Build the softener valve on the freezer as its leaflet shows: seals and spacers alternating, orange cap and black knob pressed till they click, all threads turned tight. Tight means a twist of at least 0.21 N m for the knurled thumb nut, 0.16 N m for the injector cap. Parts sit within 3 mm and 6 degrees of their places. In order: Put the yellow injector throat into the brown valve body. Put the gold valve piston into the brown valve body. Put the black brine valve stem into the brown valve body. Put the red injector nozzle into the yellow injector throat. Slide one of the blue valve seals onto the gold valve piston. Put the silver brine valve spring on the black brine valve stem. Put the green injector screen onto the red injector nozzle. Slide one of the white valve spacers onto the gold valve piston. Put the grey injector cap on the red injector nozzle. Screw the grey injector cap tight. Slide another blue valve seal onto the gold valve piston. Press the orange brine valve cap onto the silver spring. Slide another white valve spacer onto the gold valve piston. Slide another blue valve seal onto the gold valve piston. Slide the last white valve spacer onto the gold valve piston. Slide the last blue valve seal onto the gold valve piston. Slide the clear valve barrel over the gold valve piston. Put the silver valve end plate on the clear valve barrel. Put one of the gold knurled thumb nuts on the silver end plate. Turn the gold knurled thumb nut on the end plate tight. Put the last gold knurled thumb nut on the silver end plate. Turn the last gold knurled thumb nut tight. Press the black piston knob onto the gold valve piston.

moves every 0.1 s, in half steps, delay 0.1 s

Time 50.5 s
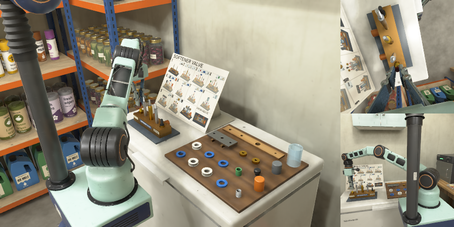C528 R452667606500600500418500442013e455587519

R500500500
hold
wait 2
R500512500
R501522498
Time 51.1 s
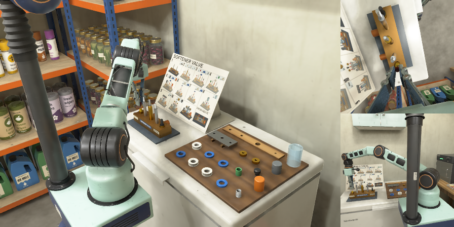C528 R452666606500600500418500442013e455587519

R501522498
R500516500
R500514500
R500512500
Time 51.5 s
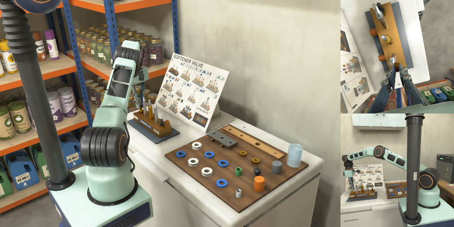C528 R452671606500600500418500442013e455588519

hold
R500502500
hold
hold
R500502500500500500540
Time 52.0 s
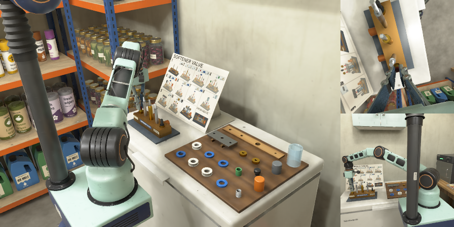C528 R452672606500600500418500442013e455588519

R500502500500500500540
R500500500500500500540
R500500500
hold
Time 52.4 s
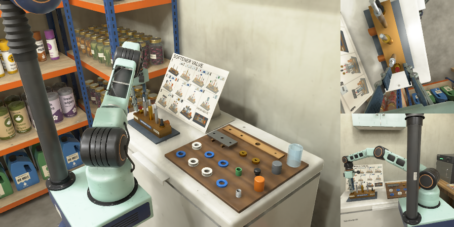C528 R452672606500600500418500442047e455588519

hold
R500488500
R500470500
R500444500
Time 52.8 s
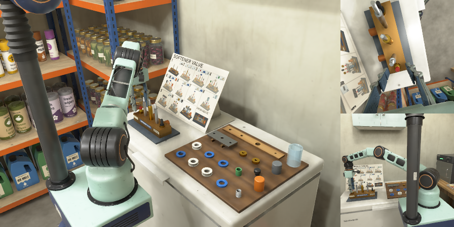C528 R452671606500600500418500442057e455588519

R500418500
R503402495
R508400486
R518416468
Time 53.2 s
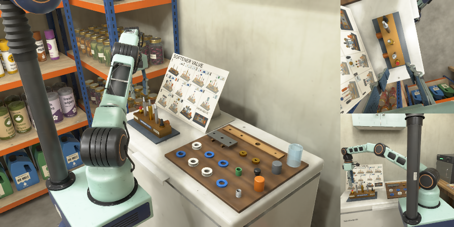C528 R453652605500600500418500442057e454584518

R533446443
R546476422
R550498413
R552512407
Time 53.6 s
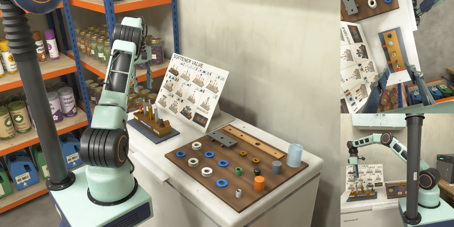C528 R461642592500600501418500442057e459566506

R553520405
R552520409
R553522408
R553520408
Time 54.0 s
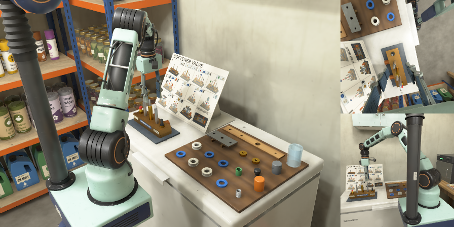C528 R472647571500600501418500442057e465551489

R553520408
R551520408
R551520408
R553522408
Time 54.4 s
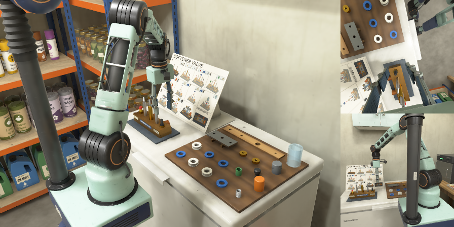C528 R484651550500600501418500442057e467543475

R552526409
R550536416
R543554425
R535572441
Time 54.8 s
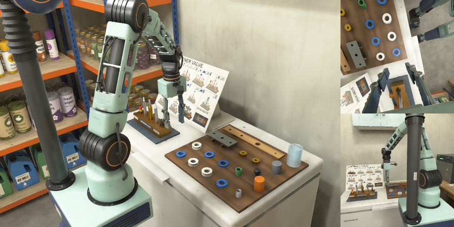C528 R495659531500600501418500442057e468538465

R520584465
R510584483
R502564494
R500540497
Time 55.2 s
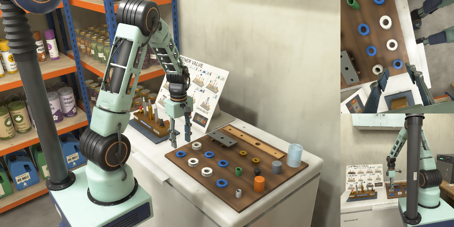C528 R499676524500600500418499442057e474542468

R500518500
hold
hold
hold
hold
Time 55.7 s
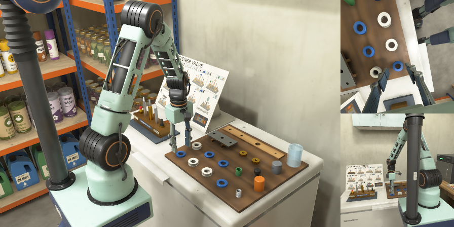C528 R499680524500600500418500442057e476544471

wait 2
R497514500
R497530500
R496536502
R497530500
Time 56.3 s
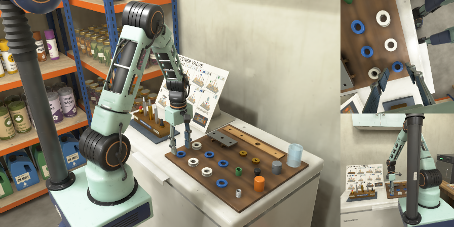C528 R498683524500600500418500442057e478545473

R500518500
hold
hold
hold
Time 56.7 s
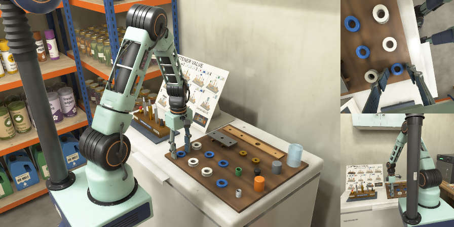C528 R498687524500600500418500442057e479547476

R500500500500500500460
R500500500500500500460
R500500500500500500460
R500500500500500500460
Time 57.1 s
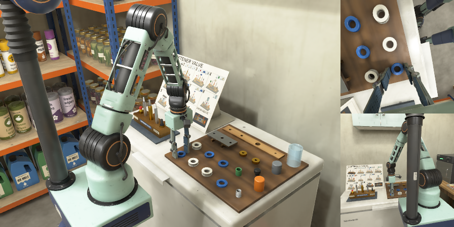C528 R498687524500600500418500442040e479547476

R500500500500500500490
R500500500500500500490
R499488502500500500490
R499468502
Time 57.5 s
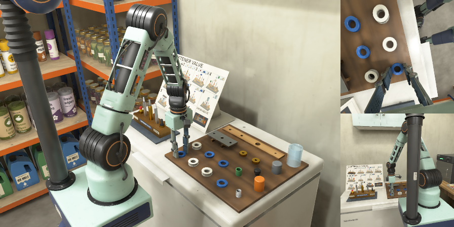C528 R498687524500600500418500442038e479547476

R497442508
R491418520
R482410536
R471412551
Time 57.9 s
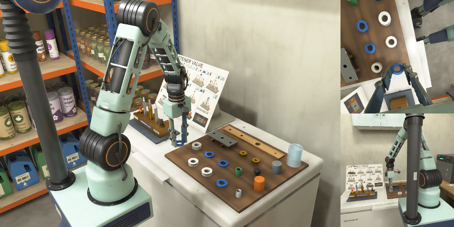C528 R497673527500600500418500443038e474542470

R464424568
R459438579
R455450588
R451460593
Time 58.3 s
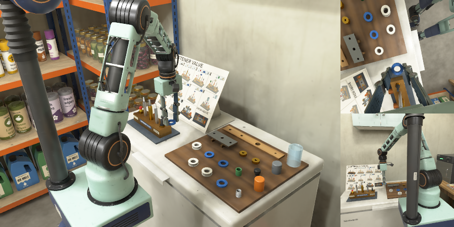C528 R489657543500600500418500443038e469541470

R451468593
R450470594
R450472594
R450472594
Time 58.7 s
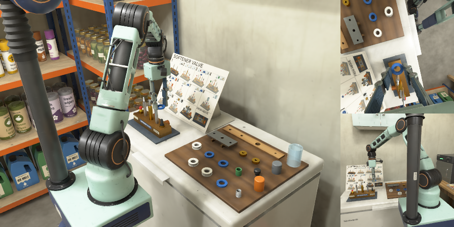C528 R478649564500600499418499443038e468546482

R451478593
R452488591
R463506572
R481526540
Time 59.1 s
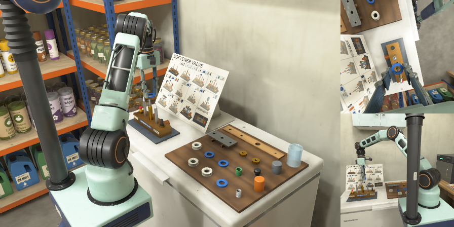C528 R467645584500600499418499442038e465557497

R493528517
R498514503
hold
hold
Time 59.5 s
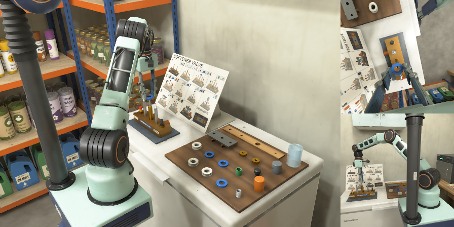C528 R466649587500600500418500442038e464562502

hold
hold
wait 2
R500520500
R500538500
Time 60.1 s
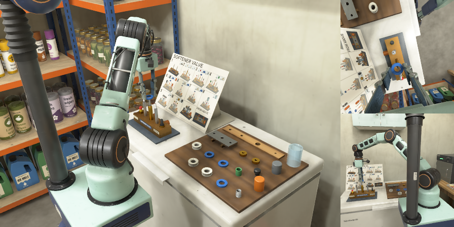C528 R466649587500600500418500442038e464562501

R500544500
R500538500
R500528500
R500520500
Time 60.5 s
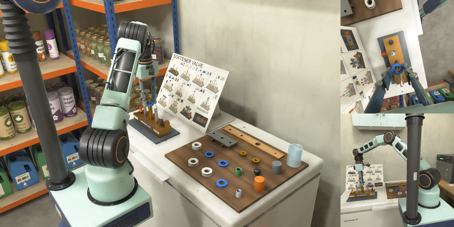C528 R466659587500600500418500442038e464564503

R501524498
R501532498
R500542500
R500546500
